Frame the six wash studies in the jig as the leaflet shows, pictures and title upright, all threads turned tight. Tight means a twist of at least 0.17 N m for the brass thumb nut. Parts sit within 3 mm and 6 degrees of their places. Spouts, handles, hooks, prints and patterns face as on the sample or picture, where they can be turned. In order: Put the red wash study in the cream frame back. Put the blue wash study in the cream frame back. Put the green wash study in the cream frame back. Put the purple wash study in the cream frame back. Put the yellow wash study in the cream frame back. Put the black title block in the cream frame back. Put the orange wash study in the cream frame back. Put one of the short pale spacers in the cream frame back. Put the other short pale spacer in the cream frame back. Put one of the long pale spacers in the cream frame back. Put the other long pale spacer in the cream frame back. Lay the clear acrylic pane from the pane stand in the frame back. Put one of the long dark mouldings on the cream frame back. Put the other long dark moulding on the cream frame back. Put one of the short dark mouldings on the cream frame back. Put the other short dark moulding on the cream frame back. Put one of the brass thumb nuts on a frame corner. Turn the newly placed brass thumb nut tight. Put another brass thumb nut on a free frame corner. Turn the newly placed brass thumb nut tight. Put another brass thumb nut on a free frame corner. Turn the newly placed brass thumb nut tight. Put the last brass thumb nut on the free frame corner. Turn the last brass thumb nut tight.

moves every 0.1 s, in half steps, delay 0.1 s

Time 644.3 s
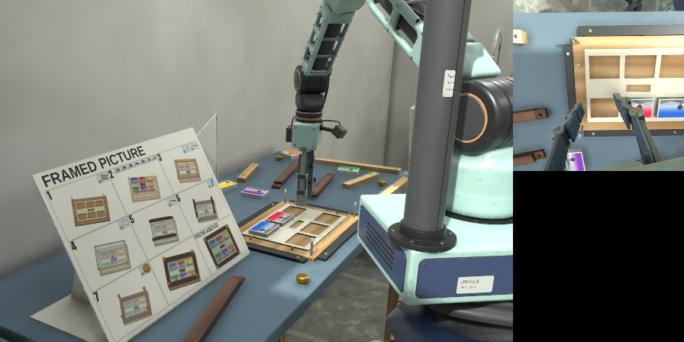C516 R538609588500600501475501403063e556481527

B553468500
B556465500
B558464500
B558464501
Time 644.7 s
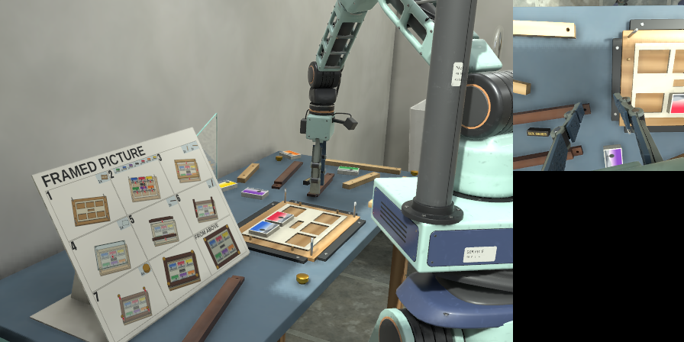C516 R549609613500600500475500403063e567481553

B559463501
B559463500
B557465500
B554467501
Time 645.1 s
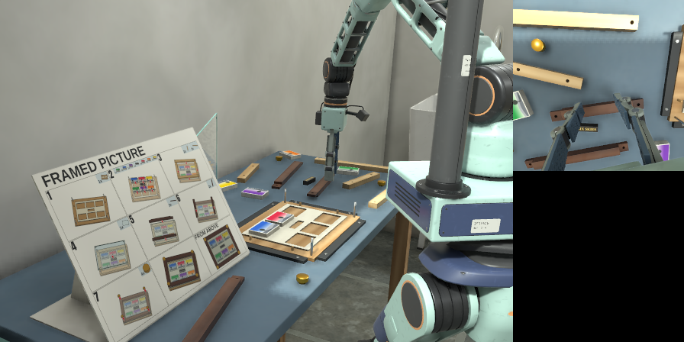C516 R562609641500600500475500403063e580481581

B551468501
B547470500
B542474500
B536478500
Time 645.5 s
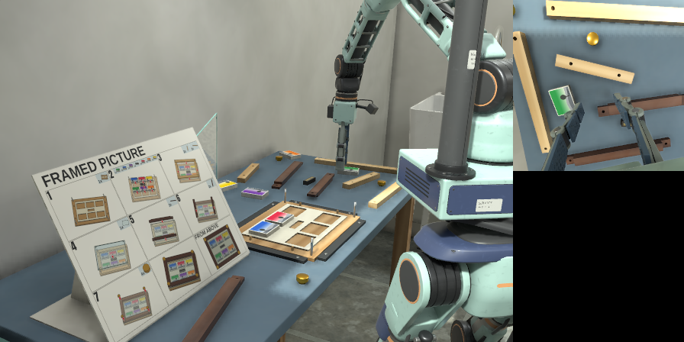C516 R572609664500600500475500403063e590481603

B530481500
R500500498500500500500 B523485500
B516490500
B509495500
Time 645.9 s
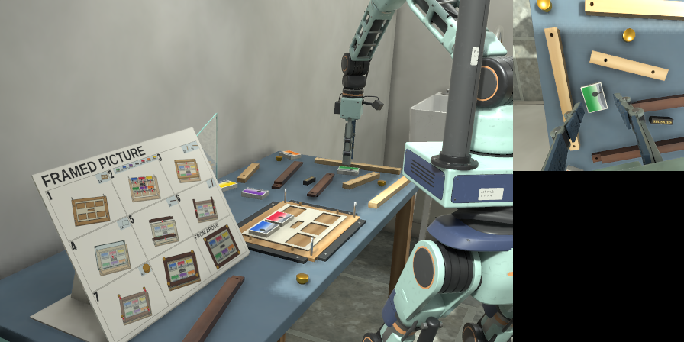C516 R578609677500600500475500403063e595481615

hold
R500498500
hold
hold
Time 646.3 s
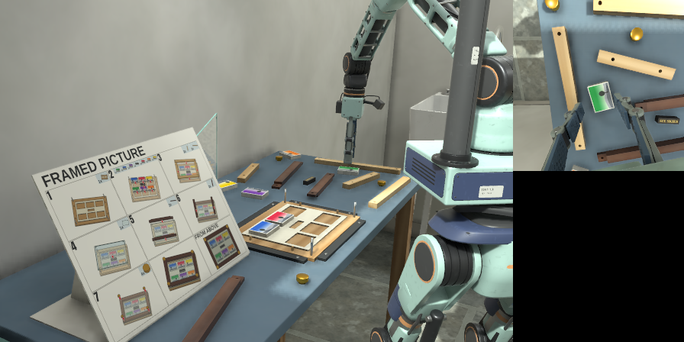C516 R579609678500600500475500403063e595481615

hold
R501508494
R502516488500502500500
R501530492
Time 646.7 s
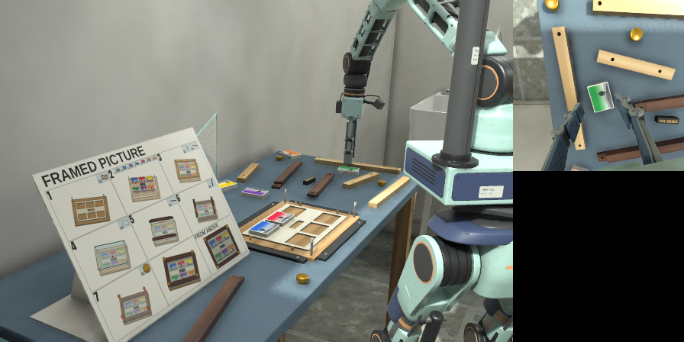C516 R579610678500600500475500403063e595481615

R500538498
R500532500
R500520500
hold
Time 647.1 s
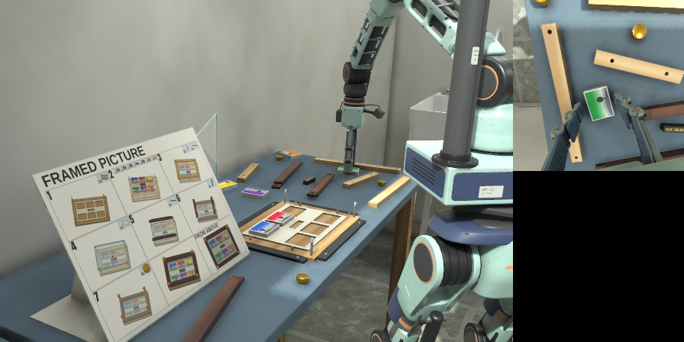C516 R579617677500600500475500403063e594485618

hold
R498500500500500500472
hold
hold
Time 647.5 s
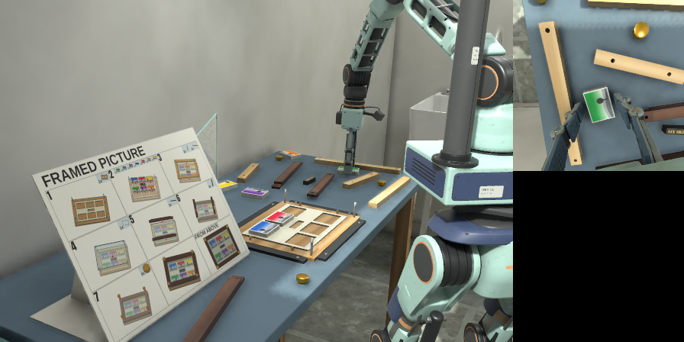C516 R579618677500600500475500403057e594485618

hold
hold
hold
hold
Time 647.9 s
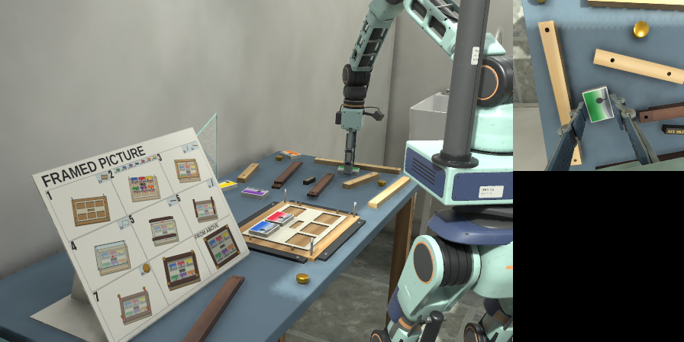C516 R579618677500600500475500403045e594485618

hold
R500486500
R499468496500498500500
R494448483500494500500
R489436464500490498500
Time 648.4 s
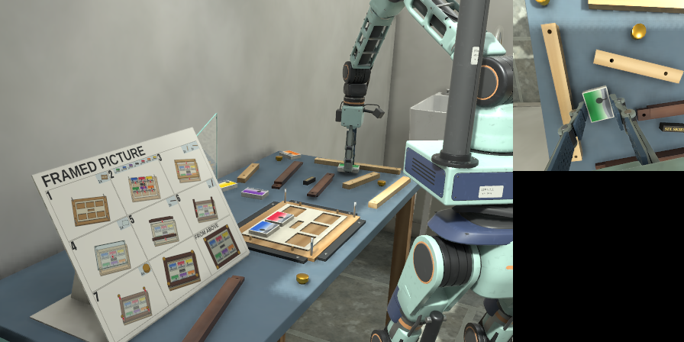C516 R578613676500600500476500403045e595480615

R479448436500482498500
R471470411498474500500
R463488393498470500500
R461496383498468498500
